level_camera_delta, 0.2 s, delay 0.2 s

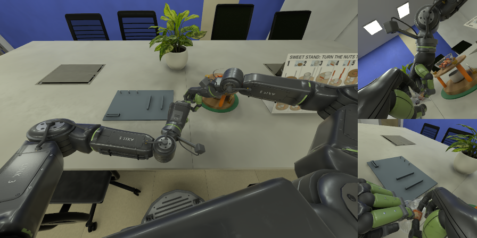R 44 400 397, -35 91 -21, -50 0 87, 7, tips 18 31 107, 18 61 108, 6 44 65, -10 42 58, -21 41 53. L 36 376 359, 23 65 73, -20 76 -62, 14, tips 15 -26 125, 15 -68 125, 6 -44 74, -10 -40 66, -21 -39 60. Base. Head -16 50. Camera 507, 0 77 64, 100 0 0

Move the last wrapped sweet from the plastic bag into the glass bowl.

R500500500500500500493t501504497i501495498m500500500r500500500l501500500 L500502502500500500492t500494500i500505500m500500500r500500500l500500500 B500500500
